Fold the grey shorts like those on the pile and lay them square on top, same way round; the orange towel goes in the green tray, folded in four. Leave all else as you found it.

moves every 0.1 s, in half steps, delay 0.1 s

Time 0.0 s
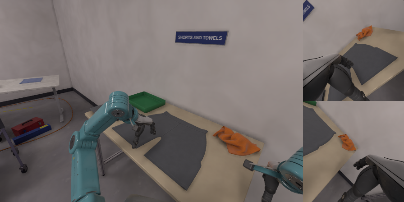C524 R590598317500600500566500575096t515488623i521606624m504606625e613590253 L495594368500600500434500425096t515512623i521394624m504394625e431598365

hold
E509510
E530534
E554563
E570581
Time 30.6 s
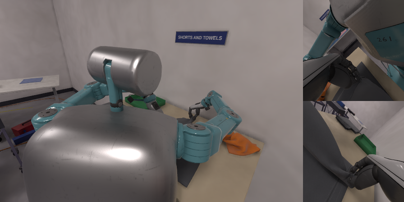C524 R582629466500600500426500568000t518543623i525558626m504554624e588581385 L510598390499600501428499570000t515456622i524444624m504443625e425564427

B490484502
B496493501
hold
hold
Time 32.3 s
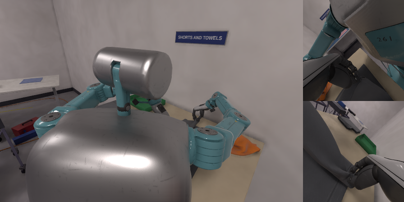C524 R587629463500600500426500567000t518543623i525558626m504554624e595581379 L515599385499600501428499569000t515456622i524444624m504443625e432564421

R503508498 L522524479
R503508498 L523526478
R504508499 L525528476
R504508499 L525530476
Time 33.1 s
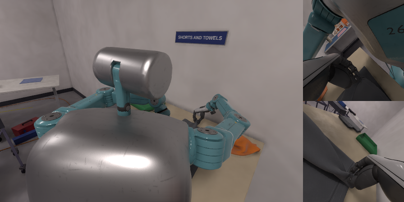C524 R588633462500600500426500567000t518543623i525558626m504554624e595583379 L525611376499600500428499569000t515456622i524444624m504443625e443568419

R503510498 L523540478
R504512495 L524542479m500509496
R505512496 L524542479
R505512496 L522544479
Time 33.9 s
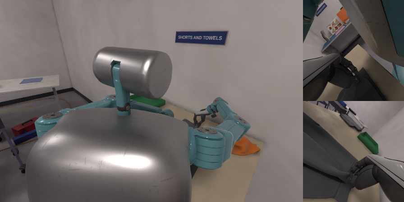C524 R589638460500600500426500567000t518543623i525558626m504554624e595585378 L535629367499600500428499569000t514456622i524445624m504443625e454579414

R506508495511502512500 L512532489505498504500e516538481
R505508494515502514500 L510528490506496505500e517528482
R504510495516502515500 L507524492508496507500e518518484
R505508496516502518500 L505522494508498507500e519514486
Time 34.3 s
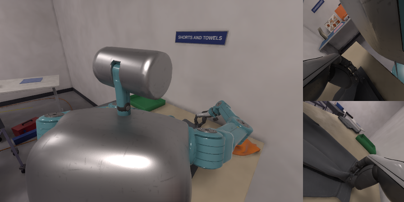C524 R590640460493600507427490567000t518543623i525558626m504554624e597588374 L537636365496600503427495568000t514456622i524445624m504443625e458587410

R503506498516500518500 L505520494506498508500e516514485
R503506498514500515500m501493496 L505518496505496506500e515514486
R503504498512502513500 L505514496505498504500e510514487
R502504499 L502510499504498502500
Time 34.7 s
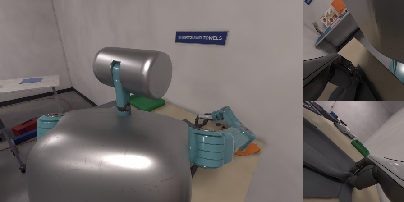C524 R590641459481597518429474566000t518543623i525558626m504554624e598592371 L538641364491599508426488566000t514456622i524445624m504443625e461590407

R500502500502500503500
L499500498
hold
L500500500
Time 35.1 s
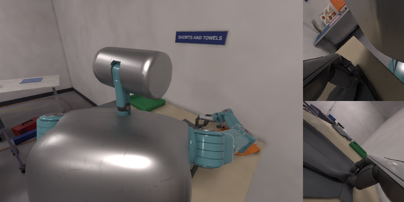C524 R590642459477595521431469565000t518544623i525558626m504554624e598594370 L538642364490599509425486565000t514456622i524445624m504443625e462591406

Rt501523489 Lt504477489i496516493
R500500500498500497500t500516493i495485494m500496498 L500500500t503484493i496512495m501507497
R500500500496500495500t498502499i496493498m500501500 L502500499497502500500t502498499i497503499m500501499e496516495
R503498500495500494500t497487502i498505500m500509501 L502500499496502498500t501513502i498493501m500493500
R503498500494500492500t498491502i498500499m500504501 L500500500498500497500t502509502i498497501m500498500
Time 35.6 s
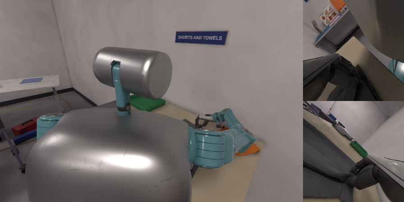C524 R591642459479596520430471566000t517543623i523559626m504555624e599593370 L539642363490599509426487566000t514457623i522444625m504443625e462593405

R500498500492500493500t498486501i498507499m500509500 L500498500498500497500t502515502i499491501m500492501
R500500500492500493500t499495500i499502500m500502500 L502500499498500497500t500506500i499497500m500498500
R500500500491500492500t500493500i500507500m500507500 L502500499498500497500t500508500i500493500m500493500
R500500500491500492500t501498500i500502500m500502500 L500500500498500497500t499500500i500499500m500499500
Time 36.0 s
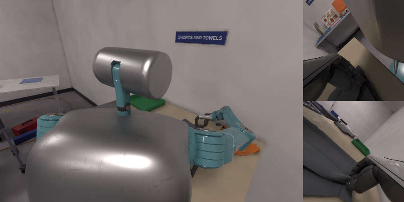C524 R591641459484598515429478567018t515530624i521563625m504563625e598591371 L539642363493600507426490566019t516470625i521437626m504436625e461594405

R500498500494500492500t501493500i500507500m500507500 L500498500498500497500t500505500i500494500m500494500
R500498500494500492500t500498500i500502500m500502500 L502498499496500498500t500502500i500498500m500498500
R502498499494500495500t500493500i500507500m500507500 L500498497496500498500t500507500i500492500m500493500
R500500500495500496500t500490500i500511500m500510500 Lt500511500i500489500m500489500
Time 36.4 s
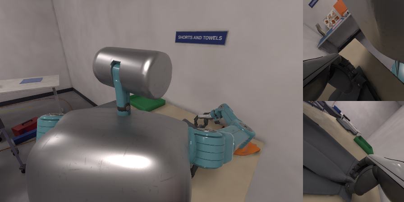C524 R591641459490599510428486568028t515525624i521568625m504569625e598589372 L539641363495600504425493566027t515474624i521432625m504432625e460595405

R500500500498500497500t500484500i500516500m500515500 L500500500499500498500t500516500i500484500m500484500
Rt500486500i500514500m500514500 Lt500514500i500486500m500486500
hold
hold
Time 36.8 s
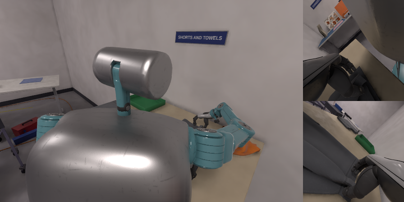C524 R591641459492599507428490568056t515512624i521583625m504582625e598589373 L539641363496600503425495566056t515488625i521417626m504417625e459596406

Lt500502500
hold
R500498500t500498500i500502500m500501500 L500498500t500502500i500498500m500498500
R499488498499500498500t500497500i500503500m500503500 L500488500
R498474497496502495500t500498500i500502500m500502500 L498476501499498498500t500503500i500497500m500497500
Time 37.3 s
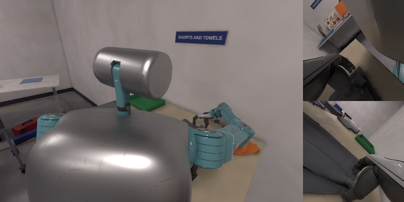C524 R591641459492599507428489568064t515507624i521586625m504586625e598589373 L539641363496600503425495566065t515493624i521413626m504413625e459596406

R496468495494502495500t500495500i500505500m500505500 L495468504498498497500t500503500
R495466494495500496500t500498500i500502500m500502500 L492468509498498497500t500503500i500498500m500497500
R495466494495500496500t500493500i500507500m500507500 L490468510498496497500t500504500i500497500m500497500
R496468491495502494500t500498500i500502500m500502500 L488468511498496497500m500497500
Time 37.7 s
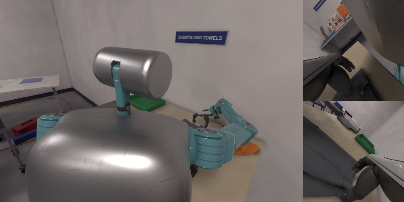C524 R591635458496600504428494569072t515503624i521591625m504591625e600586372 L538635364498600502424497565070t515496625i521410626m504410625e457594407

R493476490495502494500t500493500i500507500m500507500 L485468514498496497500t500504500i500496500m500496500e480476520
R492484489494502495500t500497500i500502500m500502500 L483470518499494498500e476462525
R489492486494502495500t500494500i500505500m500506500 L480472523499486498500t500503500i500497500m500497500e471466524
R484496482494500495500t500498500i500502500m500502500 L474472529499476498500t500502500i500498500m500498500e462466526
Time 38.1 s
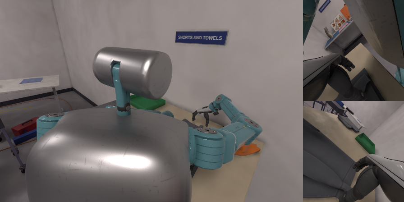C524 R590630455500600500429500570084t515497624i521597625m504596625e602583370 L535628366500600501422499562079t515500625i521406626m504406625e453589411

R478498477494500495500t500496500i500504500m500504500 L468472537500472500500e452460529
R474498472494500495500m500503500 L461472547500470500500t500502500i500498500m500498500e446462528
R471500464492500493500e518490477 L454472555500470500500e435472524
R465500461492502493500t500499500i500501500m500502500e518488474 L450472563500470500500t500502500i500498500m500498500
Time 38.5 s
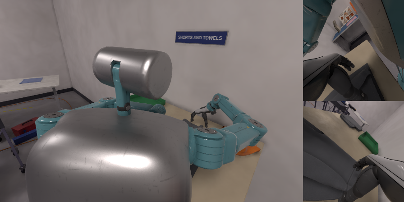C524 R585629450504600496429506570093t515493624i521601625m504600625e604582367 L528622374501600500411500546083t515502624i521404626m504404625e443581417

R460498457494502495500e517488472 L446474568500468500500
R461500455494500495500t500499500i500501500m500502500e514494475 L442478569498468501500t500502500i500499500m500498500
R459498453492500493500 L442482569500468503500i500499500
R457500453492500493500t500498500i500501500 L442486566501468502500
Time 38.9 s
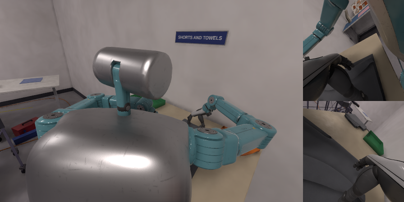C524 R578629441510599491430513571095t515492624i521602625m504602625e608580361 L517616389501600500403501524087t515505624i521402626m504402625e426577421

R457500453491500494500 L444492562500468500500i500499500
R459500453491502494500i500501500m500501500 L448496557500468500500
R460498457494502495500 L450498553500466500500
R464500459494500495500t500498500i500501500m500502500 L453500551501466502500
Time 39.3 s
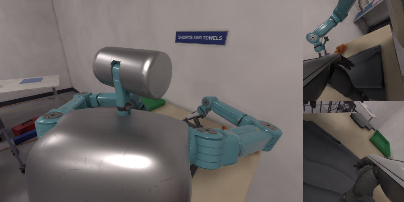C524 R569629430515598485432521570096t515491624i521603625m504603625e610579358 L504614402501600500400501499090t515506624i521401626m504401625e410576420

R468500464492500493500 L455502549501468502500
R471500469492500493500 L455500547500468500500
R476500475494500495500i500502499 L455500547500468500500
R480500480494502495500t501499500m500501500 L457502545500470500500
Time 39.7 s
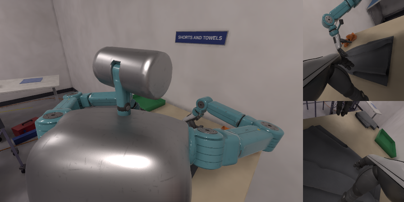C524 R562628422519596481433528569096t515488623i521604625m504605625e610578357 L494614413501600500403501475090t515506624i521401626m504401625e399576417

R486500488494502495500 L459504541498472501500
R491500492494500495500t500499500 L460504540500472500500
L462504536501472502500
R499500498497500500500 L464504535501474502500e474492489
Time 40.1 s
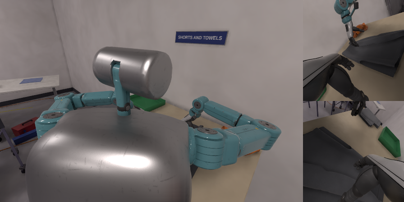C524 R559628419523594476435533568096t515488623i521605624m504606625e609579359 L485615422501600500411501454090t515506624i521401626m504401625e390576414

L467504533500476500500
L467506533500476500500
L469506529500478500500
L474506525500480500500
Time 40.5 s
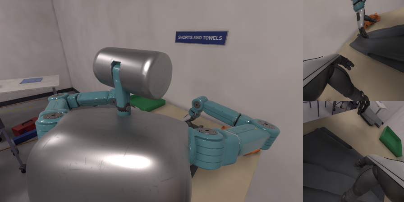C524 R559628419523594475435534568096t515488623i521606624m504606625e609579360 L477616429500600500422500438090t515506624i521401626m504401625e385576411

L484504515
hold
hold
hold
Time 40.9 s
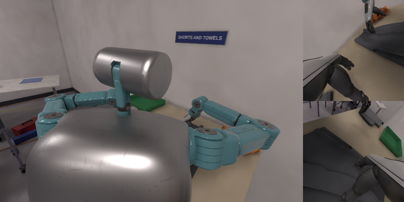C524 R559628419523594475435534568096t515488623i521606624m504606625e609579360 L473617432501600500427500431090t515506624i521401626m504401625e383576410

R504516495
R508530491
R510536490
R510532490502500499500
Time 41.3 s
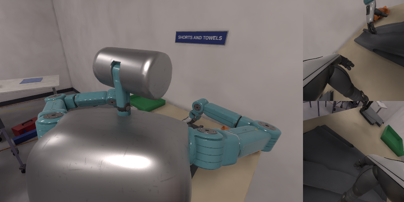C524 R560632417523594475435534568096t515488623i521606624m504606625e609580359 L474617432500600500427500431090t515506624i521401626m504401625e383576410

R506520495
hold
R500500500
Re500492503
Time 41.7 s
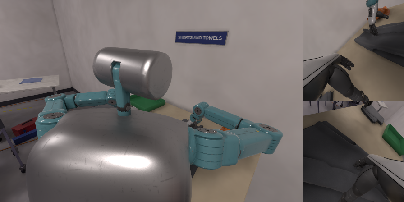C524 R561636417524594475435534568096t515488623i521606624m504606625e610581357 L474617432500600500427500431090t515506624i521401626m504401625e383576410

hold
hold
R500502500
R500504500
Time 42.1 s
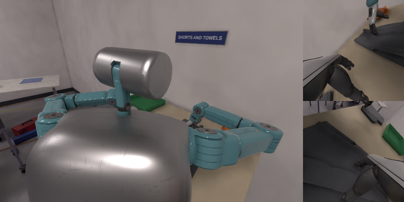C524 R561636416524594475435534568096t515488623i521606624m504606625e610580357 L474617432500600500427500431090t515506624i521401626m504401625e383576410

R500506500
R500506500
R500506500
R500506500
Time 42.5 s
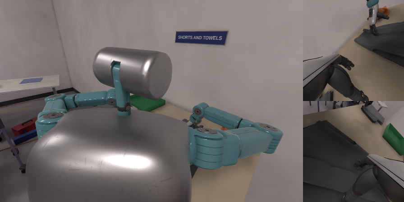C524 R561637416524594475435534568096t515488623i521606624m504606625e610580357 L474617432500600500427500431090t515506624i521401626m504401625e383576410

R502506499
R502506499
R500508500
R500508500
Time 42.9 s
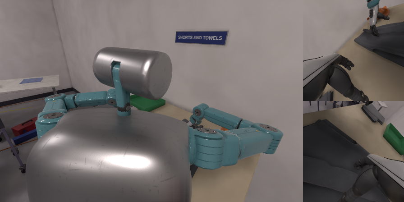C524 R561638416524594476435534568096t515488623i521606624m504606625e610581356 L474617432500600500427500431090t515506624i521401626m504401625e383576410

R500506500
R502506499
R502506499
R500506500
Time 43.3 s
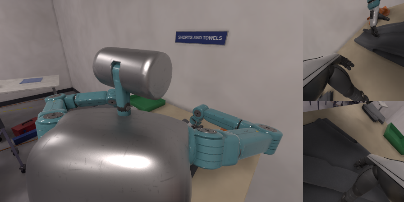C524 R561640416524594475435534568096t515488623i521606624m504606625e610581356 L474617432500600500427500431090t515506624i521401626m504401625e383576410

R500506500
hold
hold
R506500495498500501500m501501500
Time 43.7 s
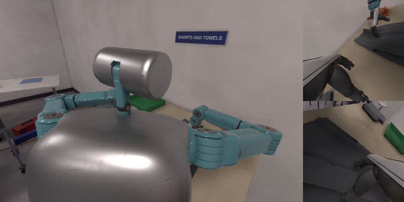C524 R561641416524594476435534568096t515488623i521606624m504606625e610582356 L474617432500600500427500431090t515506624i521401626m504401625e383576410

R514496489
R516496485
R517500482
R516500485
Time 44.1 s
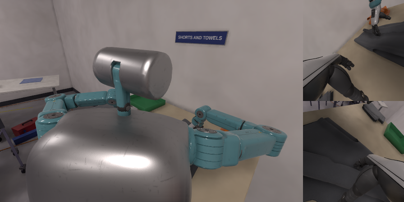C524 R564640414523594475435534568096t515488623i521606624m505607625e611581353 L474617432500600500427500431090t515506624i521401626m504401625e383576410

R518500484
R518500484m499499500
R518500484
R518500484
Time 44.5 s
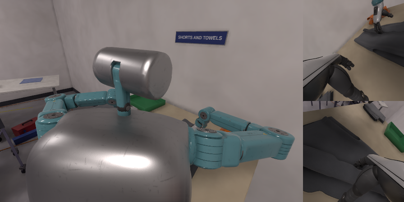C524 R568640410523594475435534568096t515488623i521606624m504607625e613579349 L474617432500600500427500431090t515506624i521401626m504401625e383576410

R517500482
R517500482
R517500482
R520500483
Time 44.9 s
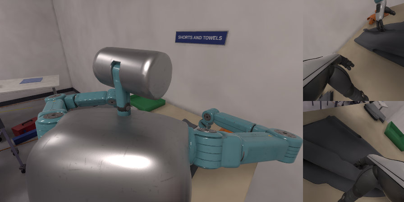C524 R572640407523594475435534568096t515488623i521606624m504607625e614578344 L474617432500600500427500431090t515506624i521401626m504401625e383576410

R518500484
R518500484
R514500485
R510500490
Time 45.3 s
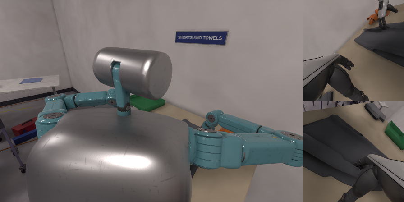C524 R575640403523594475435534568096t515488623i521606624m504607625e616576339 L474617432500600500427500431090t515506624i521401626m504401625e383576410

hold
hold
hold
R504500489
R510500480
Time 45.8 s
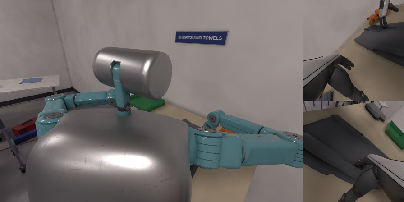C524 R576640402523594475435534568096t515488623i521606624m504607625e616575338 L474617432500600500427500431090t515506624i521401626m504401625e383576410

R512500476
R512500476
R512500476
R514500475
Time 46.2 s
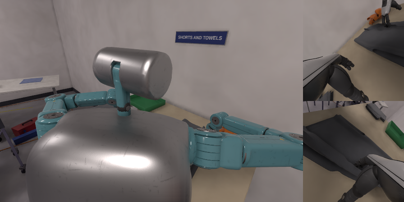C524 R579640398523594475435534568096t515488623i521606624m504607625e617573332 L474617432500600500427500431090t515506624i521401626m504401625e383576410

R514500475
R514500475
R514500475499498498500
R514500475
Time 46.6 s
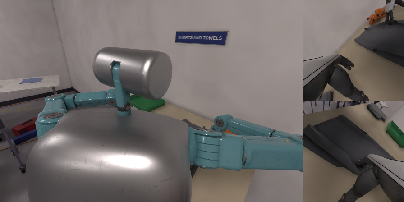C524 R582640392523594475435534568096t515488623i521606624m504607625e617570326 L474617432500600500427500431090t515506624i521401626m504401625e383576410

R514500475
R515500474
R515500474
R515498474
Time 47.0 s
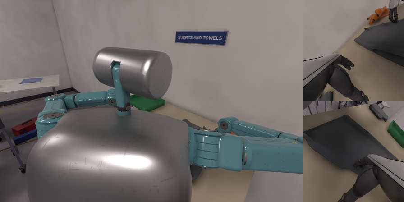C524 R585640387524594475435535568096t515488623i521606624m504606625e617567321 L474617432500600500427500431090t515506624i521401626m504401625e383576410

R515496474
R514494475
R512492479
R512490483
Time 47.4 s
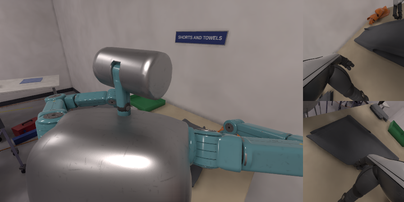C524 R588639381524594475435535568096t515488623i521606624m504606625e616564314 L474617432500600500427500431090t515506624i521401626m504401625e383576410

R510484487
R507478490
R507474492
R505474494
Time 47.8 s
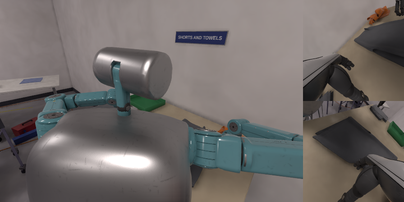C524 R590636378524594475435535568096t515488623i521606624m504606625e615561310 L474617432500600500427500431090t515506624i521401626m504401625e383576410

R502484499
R500494500
hold
hold
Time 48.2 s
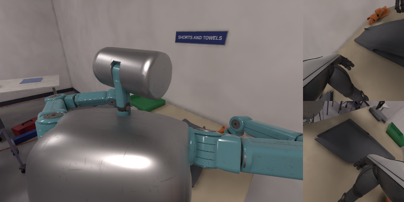C524 R591632377524594475435535567096t515488623i521606624m504606625e614560309 L474617432500600500427500431090t515506624i521401626m504401625e383576410

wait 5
R501500504 L498500501500498500500 B500501499
R500500507 L497500502 B499501497
R500500510500498500500 L495500504500498500500 B498501496
R500500513 L495500504 B498502494
